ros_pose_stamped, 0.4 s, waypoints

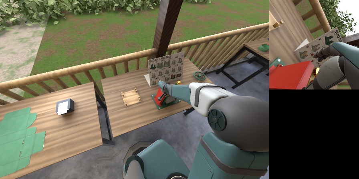R 380 473 981, 33 -4 -94, 19 98 2, 96, tips 15 -11 123, 21 104 125, 4 105 125. Base. Head 60 57. Camera -25 233 1628, 27 47 -84, 86 -50 0
pose: {position: {x: 0.3800, y: 0.4728, z: 0.9806}, orientation: {x: 0.094, y: 0.982, z: -0.006, w: 0.167}}
gripper: {position: 0.0960}
thumb: {thumb_x: 0.0150, thumb_y: -0.0110, thumb_z: 0.1234}
index: {index_x: 0.0213, index_y: 0.1042, index_z: 0.1248}
middle: {middle_x: 0.0042, middle_y: 0.1047, middle_z: 0.1252}
base: {forward: 0.0000, left: 0.0000, turn_left: 0.000}
head: {pan: 1.045, tilt: 0.999}

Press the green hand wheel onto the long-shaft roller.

pose: {position: {x: 0.3505, y: 0.5015, z: 1.0106}, orientation: {x: 0.159, y: 0.983, z: 0.000, w: 0.089}}
thumb: {thumb_x: 0.0150, thumb_y: -0.0108, thumb_z: 0.1237}
index: {index_x: 0.0213, index_y: 0.1046, index_z: 0.1247}
middle: {middle_x: 0.0043, middle_y: 0.1048, middle_z: 0.1260}
head: {pan: 1.028, tilt: 0.999}
